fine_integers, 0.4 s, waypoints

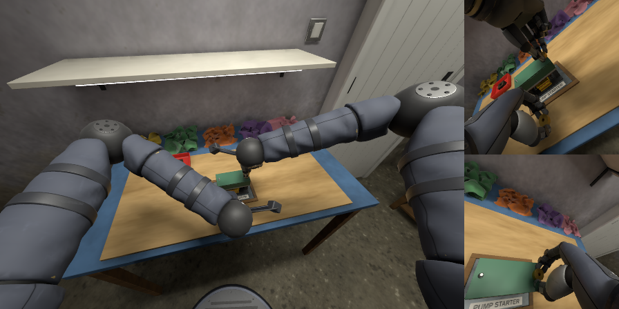R 510 -70 119, 0 2 -100, 96 -29 0, 17, tips 12 30 124, 24 62 125, 7 62 125, -10 42 56, -22 42 51. L 378 -10 58, -1 0 -100, -98 -18 1, 17, tips 15 -30 124, 24 -61 125, 6 -61 126, -10 -43 56, -22 -42 51. Base. Head -2 43. Camera 132 -3 567, 73 -2 -69, -3 -100 0
50996,-7019,11931,-25176,-18590,-182,1665,1222,3032,12372,2373,6204,12496,662,6190,12484,-1013,4230,5607,-2190,4161,5109,37847,-964,5805,24124,-20071,-71,1658,1504,-2964,12414,2433,-6108,12500,564,-6136,12566,-1006,-4299,5566,-2165,-4154,5100,0,0,0,-335,7549

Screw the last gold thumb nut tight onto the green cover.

51045,-6980,12012,-30870,-5633,-7,181,2022,4932,11772,2171,5350,12208,609,5275,12099,-1013,4330,5608,-2130,4081,5138,37880,-942,5793,24115,-20065,-66,186,1639,-5072,11711,2225,-5046,12121,529,-5062,12135,-1020,-4332,5544,-2120,-4152,5099,9,1,3,-335,7548
